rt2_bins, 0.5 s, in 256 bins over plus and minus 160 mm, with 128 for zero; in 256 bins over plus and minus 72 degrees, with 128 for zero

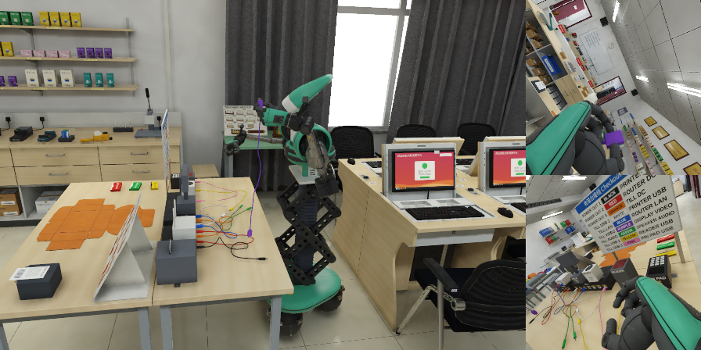R 398 -292 216, -13 90 -41, 99 14 0, 8, tips 17 30 106, 18 64 108, 7 43 74, -10 40 66, -22 39 59. L 346 455 663, 46 -84 27, -88 -48 1, 7, tips 17 -31 107, 18 -63 109, 7 -45 63, -10 -43 55, -22 -41 51. Base. Camera 570 2007 934, -15 -93 -35, -99 15 3

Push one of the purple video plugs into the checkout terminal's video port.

0 128 128 128 128 128 128 232 128 128 128 128 128 128 128 128 128 128 128 128 128 128 128 128 128 128 128 128 128 255 128 128 128 128 128 128 128 128 128 128 128 128 128 128 128 128 128 128
